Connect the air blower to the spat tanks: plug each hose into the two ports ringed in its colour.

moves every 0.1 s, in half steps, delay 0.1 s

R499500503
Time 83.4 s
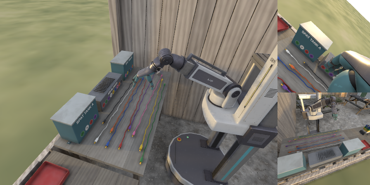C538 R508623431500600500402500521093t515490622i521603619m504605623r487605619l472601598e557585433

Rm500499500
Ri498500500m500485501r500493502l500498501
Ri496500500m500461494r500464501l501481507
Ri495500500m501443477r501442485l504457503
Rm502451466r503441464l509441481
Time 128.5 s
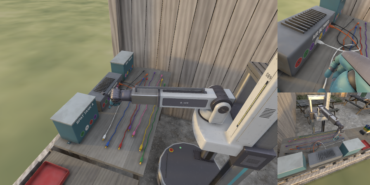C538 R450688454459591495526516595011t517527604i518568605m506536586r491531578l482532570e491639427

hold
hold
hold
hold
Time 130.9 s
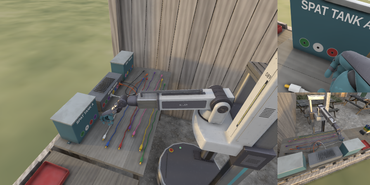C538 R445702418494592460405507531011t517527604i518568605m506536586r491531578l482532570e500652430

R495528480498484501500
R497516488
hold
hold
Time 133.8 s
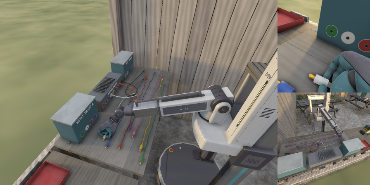C538 R443719405500591459401507516000t518535603i519559603m506535584r491531576l482532567e495667423

R499484503500506500500t502517491i503485491m500498496r500499496l502500496
R498476501500516500500t501512493i502489494m500499496r500499496l501499496
R500474500499526498500t501512493i502489494m500499496r500499496l501499496
R498472501499540498500m500499496r500499496l500499496
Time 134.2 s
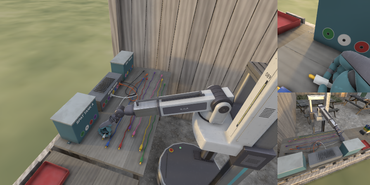C538 R443715405497591459403507523000t518535604i519560604m507533579r492529572l484531562e496664422

R496470502498552496500i503488493m500499496r500499496l500500497
R492468502498558496500t501515491i503485490m500499496r500499496l500500498
R488470503498560496500t502517489i501482488m500499496r500500496l500501498
R483476506499562498500t504520486i499482486m500500497
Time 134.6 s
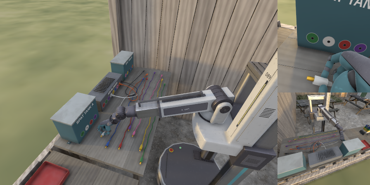C538 R442709406485591461418510557000t516535604i523559604m507532574r492528567l483531558e498659414

R477484508500562496500t505522484i502479484m500501498r500500497
R471492509500562496500t506525481i505478481m500501498r500500497
R469496510498560496500
R469498510496562497500i505478482r500501498
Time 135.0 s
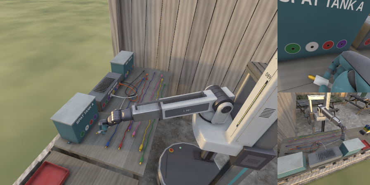C538 R436706408472591471451512586000t516536604i519559603m507532571r492528565l483531556e493655403

R469500510496562497500t505525480
R468502511498562496500
R468504511498562496500
R468506511497558499500
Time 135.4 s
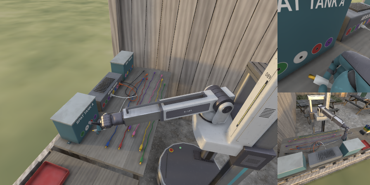C538 R431706410463591481487515598000t517536605i519559603m507533570r492529564l483531556e480654395

R471506509497548499500
R475508508497536499500t505522482i505480484m500500499
R477508507499524498500t504518486i504483488r500500498l501500499
R483506506500512500500t503514490i503487492m500499498r500499497l501500498
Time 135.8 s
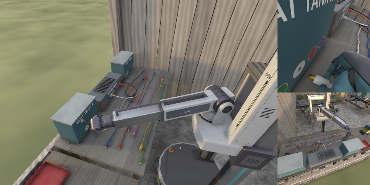C538 R424707412459591495525517595000t518536605i519559603m507533570r492529564l483531556e466655391

R491502504500504500500t502511492i502489494l500500499
Rm501500500r500500499l500500501
hold
hold
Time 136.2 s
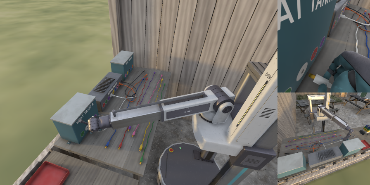C538 R422708412459591496528516595000t518536604i518560604m507532569r492528563l483531555e462656390

R497500504
R494500505
R490500507
R487500506499500498500
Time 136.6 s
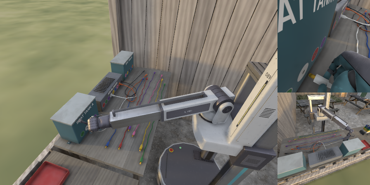C538 R421708413459591496528516595000t518536604i519560604m508532569r492528563l483531555e462656391

R487500506
R489500505
R492498506
R492498506
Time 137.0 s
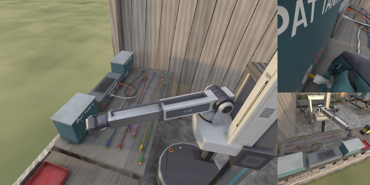C538 R419708413460592496528516595000t518536604i519560604m508532569r492528563l483531555e459656391

R489500505
R487500506
R491500504t501512493i503486491m499500501r499501500l501500502
Rt502515491i504484489
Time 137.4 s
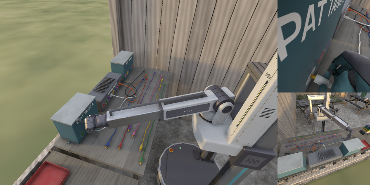C538 R418708414460592496528516595000t518536604i519560604m508532569r492528563l483531555e457656392

Rt503517489i505481486
Rt503520487i505480484r500500499
Rt504523484i506478481
R488500503500502504500t504524482i506477480
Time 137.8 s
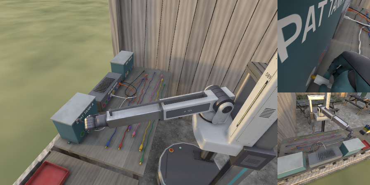C538 R417708414460592496528516595000t517536604i519559604m507532570r492529564l483531556e457656392

R479500503503504512500i506477481
R474500501504502514500
R471500500503502512500
R471500500502500508500
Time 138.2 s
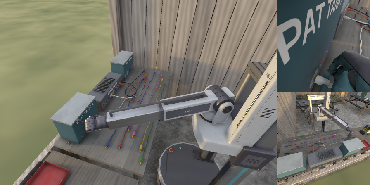C538 R415708414454589499529517594000t516536604i519559603m507532570r492529564l483531556e457658391

R473502499
R479502499501498502500
R481504502
R487504502
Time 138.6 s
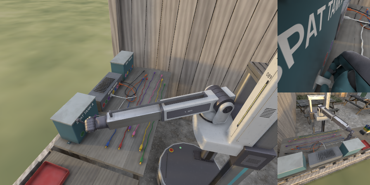C538 R414707415451587500529517594000t514537603i519560603m507532570r492529564l483531556e457658391

R494504501499498498500
R496504502
R496502500t506524482i506476481
hold
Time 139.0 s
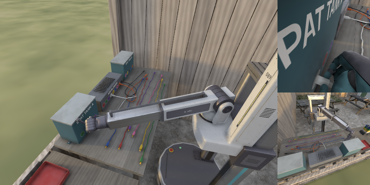C538 R414707415451587499529517594000t515537604i519560603m507532570r492529564l483531556e458658391

hold
R496502502
R498500501t505517489i504483489m500500503r500500503l500500502
Rt503503498i501497498m500501507r499501510l500500506
R500498500t502492501i499507502m500503514r499501508l500501512
R503494501t501490502i499508502m500502509l500500507
R506490499t501489502i499508502r500502506l499501505
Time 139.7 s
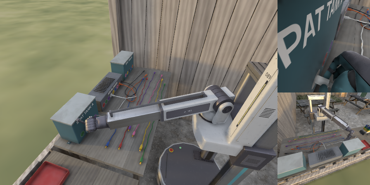C538 R414707415451587499529517594000t517535604i519563604m507533578r492529572l483531563e458658391

R514480498t500496499i499504500m500501503r500501503
R520468495i499500500m499502505r500501503
R530454493t500501499i500499500l500501504
R540446490l500500503
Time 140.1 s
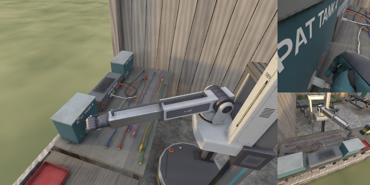C538 R417703414451587499529517594011t517526604i517569605m507535585r491531577l482532568e461654390

R546444489
R543446488
R536458492
R526468494
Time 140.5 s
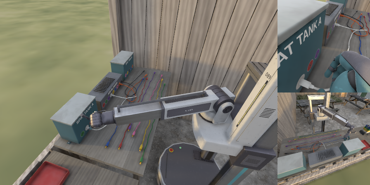C538 R426692411451587499529517594011t517526604i518569606m506536587r491531578l482532570e470644388

R513484498
hold
hold
hold
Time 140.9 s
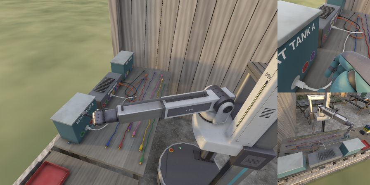C538 R429688410451587499529517594011t517526604i518569606m506536587r491531578l482532570e473640387

R501500502
B499495500
B499485500
B498473500
B497462500
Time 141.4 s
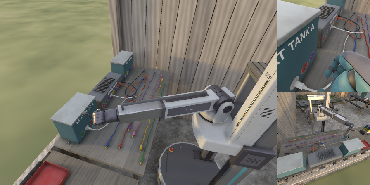C538 R430688412451587499529516594011t517526604i518569606m506536587r491531578l482532570e474640390

B495454500
B494446500
B494440501
B494435501
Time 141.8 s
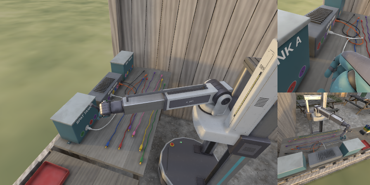C538 R436688430451587499529517594011t517526604i518569606m506536587r491531578l482532570e480640408

B494431500
B494430500
B494432501
B494435501
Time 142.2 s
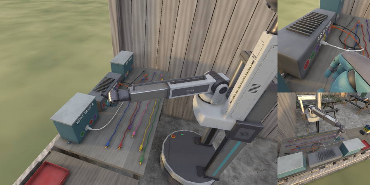C538 R444688457451587499529517594011t517526604i518569606m506536587r491531578l482532570e488640435

B494439500
B495447500
B495454500
B496463500
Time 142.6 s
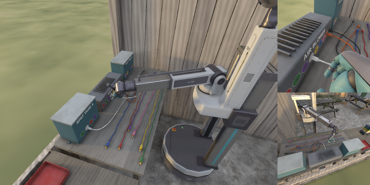C538 R451688479451587499528517594011t517526604i518569606m506536587r491531578l482532570e496641459

B497474500
B499485500
hold
hold
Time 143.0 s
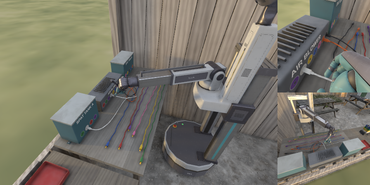C538 R456688493451587499528517594011t517526604i518569606m506536587r491531578l482532570e499640470

hold
hold
hold
R516488501
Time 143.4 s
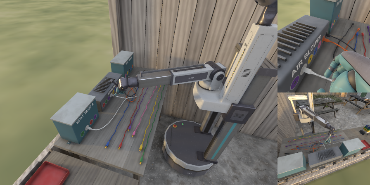C538 R455688492451587499528517594011t517526604i518569606m506536587r491531578l482532570e499641470

R533476504
R547474524500506500500
R553482552499514498500
R553496584499524498500
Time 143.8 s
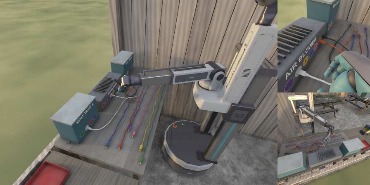C538 R461684494451587500530517594011t517526604i518569606m506536587r491531578l482532570e505637471

R546508607497530499500
R543516615497534499500
R541518615499536498500
R542518613499538498500
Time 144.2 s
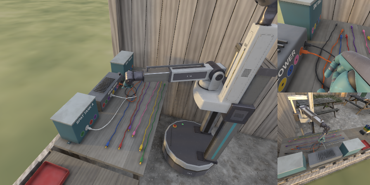C538 R472685514452588508548518586011t517526604i518569606m506536587r491531578l482532570e510637487

R540518614499538498500
R542518617499540498500
R541516615499540498500
R544514616499542498500
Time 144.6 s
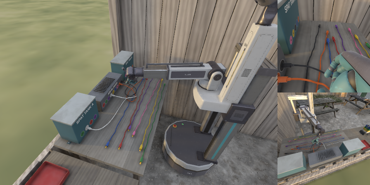C538 R481689538457588519569519570011t517526604i518569606m506536587r491531578l482532570e510640505

R541514615497542499500
R541512615498542501500
R541512615500542500500
R544510616499542498500
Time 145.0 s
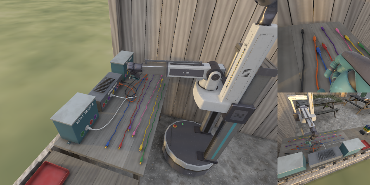C538 R490691562464589530587520546011t517526604i518569606m506536587r491531578l482532570e509642527

R541510615497542499500
R542508617498540501500
R541508615500540500500
R543510615500538500500
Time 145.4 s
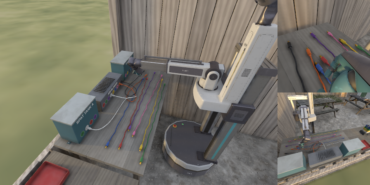C538 R500693587474589537596520518011t517526604i518569606m506536587r491531578l482532570e509644551

R541514615500536500500
R542520613500534500500
R540526609500532500500
R534536597500524500500
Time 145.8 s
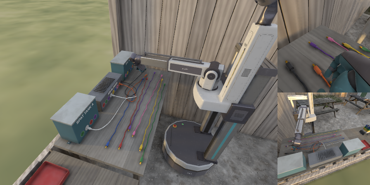C538 R509696611485589542598520491011t517526604i518569606m506536587r491531578l482532570e510646576

R527542576500516500500
R518540551500508500500
R511532532
R505520515
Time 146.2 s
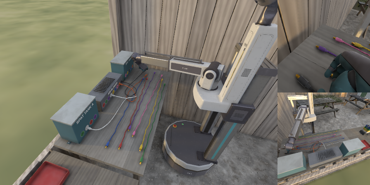C538 R515703627490590543596521479011t517526604i518569606m506536587r491531578l482532570e512653594

hold
hold
hold
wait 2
R497500499
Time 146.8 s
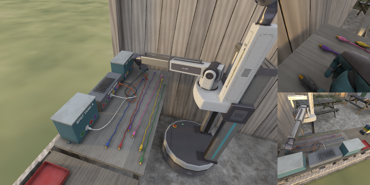C538 R516707630490590544595521479011t517526604i518569606m506536587r491531578l482532570e513655596

hold
R497500499
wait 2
R501506513499500498500
R506514526500502496500
R507528534498502492500
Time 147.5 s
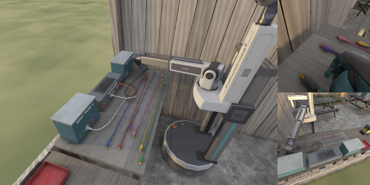C538 R516708631491590543596520478011t517526604i518569606m506536587r491531578l482532570e512656596

R507538534498502490500
R505540524
R501536513
R501526506
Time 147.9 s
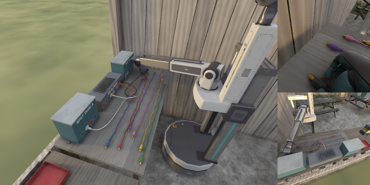C538 R518715637496591542596515477011t517526604i518569606m506536587r491531578l482532570e510663603

R501518502499500498500
R500510500
hold
hold
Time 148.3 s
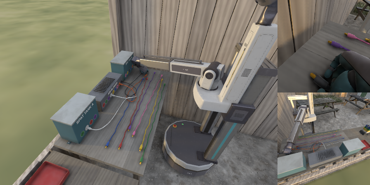C538 R518718637497591542596514477010t517526604i518567604m506536587r491531578l482532570e510666604

Rt500502500i499500502
Rt500505500i500497501
hold
Rt500504499i500496500
Ri500496500
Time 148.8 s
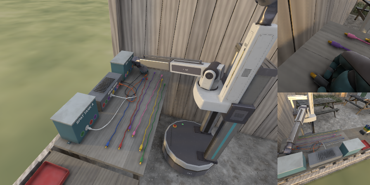C538 R518718637497591542596514477005t518530604i518564604m506536587r491531578l482532570e510667604

Rt500502500i500496500
Rt500498500i500501501
Rt501508496i502492496m500499498r500499497l501500499
Rt502519489i503484489m501498496r500499496l501499496
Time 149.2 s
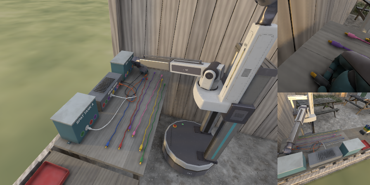C538 R518718637497591542596514477002t518531604i519561603m506536587r491531578l482532570e510667604

Rt503525485i505479484m501498496r500499496l502499496
R500498500t503519489i503483488m500498496r500499496l502500496
R502488499500498500500t502518491i502485491m500498496r500499496l502500496
R503474496500494500500t502515492i503487493m500499496r500499496l501499496
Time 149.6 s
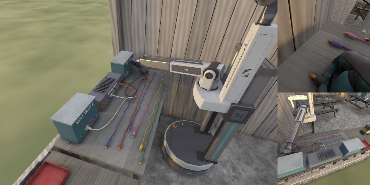C538 R518718638497591542596514477000t518534603i519558602m506533582r492530574l483531565e510667604

R506462493500482500500t502511494i502490495m500499496r500499496l501499496
R509458491500468500500t502511493i502489493m500499496r500499496l500499496
R517454485501456502500i502488493m500499496r500499496
R523452478499446503500m500499496r500499496l500500498
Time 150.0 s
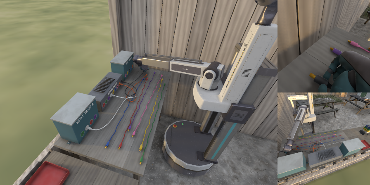C538 R519710636490591541599514493000t518535604i519560604m507532577r492529569l484530559e514661600

R529454473498440501500m500500496r500500496
R531456472500438500500
R533462471500438500500m500500497r500500497l500501499
R535466470497438499500
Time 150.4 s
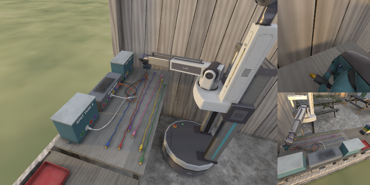C538 R525701630473591532592515535000t518535604i519560604m507532572r492528566l483530557e530651587

R534468469497438499500
R529468468500438500500t501512492i503487491m500501499r500501498
R515470462500438500500t501511493i502488492
R497474461497440499500
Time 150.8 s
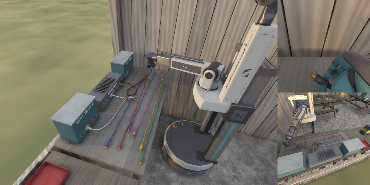C538 R531694623462591516568516572000t518535604i519560604m507532570r492529564l483531556e550645578

R470488470497440499500
R444502480499440498500t502513492i500485490
R413518490500456500500t503516490i500483488
R391528498498476501500t503518488i501481486
